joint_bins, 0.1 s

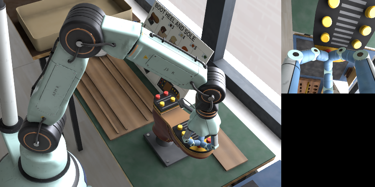R joints 35 11 102 6 59 -21, 368 -256 1039, 1 0 -100, 96 -30 1, 0, tips 0 -7 133, 7 4 134, -7 4 134. Torso joints 249. Base. Camera -129 -738 1947, 35 60 -72, 86 -50 1

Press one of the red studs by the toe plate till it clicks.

128 129 129 128 125 128 0 128 128 128 128 128 128 128 128 128 128 128 128 128
